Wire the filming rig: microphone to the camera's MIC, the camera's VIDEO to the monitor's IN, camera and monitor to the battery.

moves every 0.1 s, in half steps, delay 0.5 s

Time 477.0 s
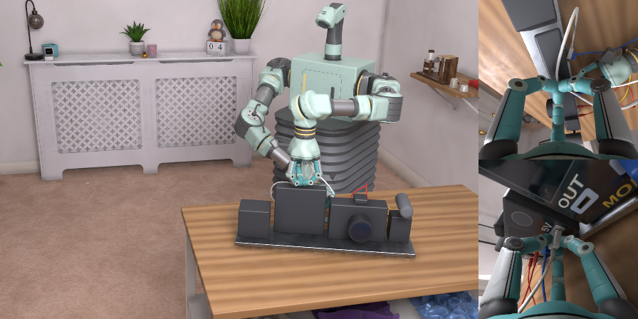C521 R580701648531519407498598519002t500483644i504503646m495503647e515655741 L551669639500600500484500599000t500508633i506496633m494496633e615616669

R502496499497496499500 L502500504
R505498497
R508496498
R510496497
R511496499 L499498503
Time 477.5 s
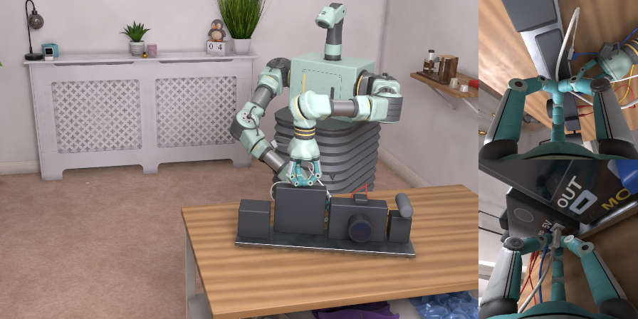C521 R579702649541512410498599512002t500482644i504502647m495502647e511658743 L551669639500600500484500599000t500508633i506496633m494496633e615616669

R510496497 L500500504
R505496497
R501496497
R498496496 L501500502
R496496496
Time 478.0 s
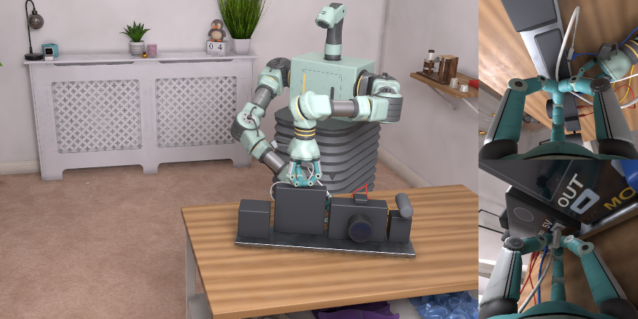C521 R580702649541512410498599512002t500483644i504502646m495502647e512658743 L551669639500600500484500599000t500508633i506496633m494496633e615617669

hold
hold
hold
hold
hold
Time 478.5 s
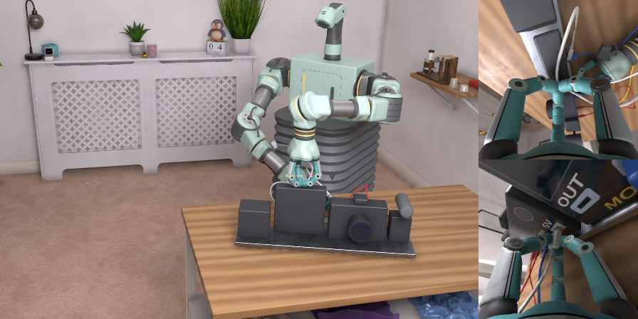C521 R580702649541512410498599512002t500483644i504502646m495502647e512659743 L551670639500600500484500599000t500508633i506496633m494496633e615617669

R500496496 L501506502
R499496494 L501516502
R500494491 L501528502
R498494487503500501500 L501534502
R497494481506500499500 L501536502
R497492475511500499500
R494492470511500499500 L500536500
